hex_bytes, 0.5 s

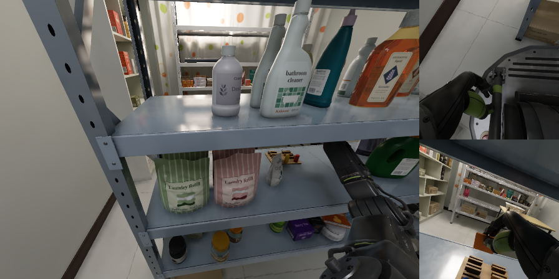R 384 350 673, -35 80 48, 3 -51 86, 0, tips 14 40 124, 23 52 126, 6 53 124, -10 41 57, -22 40 52. L -180 966 -141, 56 82 -4, 73 -52 -44, 17, tips 15 -30 124, 23 -62 125, 6 -63 125, -10 -41 66, -21 -39 60. Base. Head -29 29. Camera 1286, 0 48 88, 100 0 0

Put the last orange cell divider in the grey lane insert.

8343C454F7F380B7E6FFF80080080080080080080580880D8058167FC7FB80B7F4800800800800800800D1C800800800800800800800800800800800800800800800800800800800800
